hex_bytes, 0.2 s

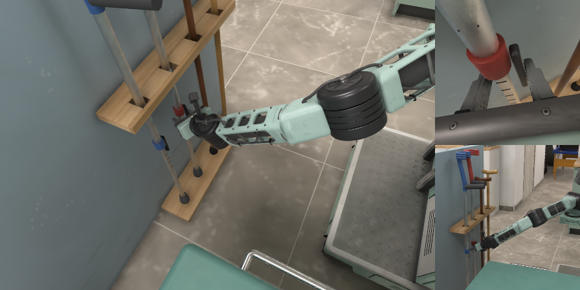R -177 721 586, -55 50 67, 77 0 64, 45. Camera 1140, -7 84 54, 100 8 0

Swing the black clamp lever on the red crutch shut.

800800800800800800C37
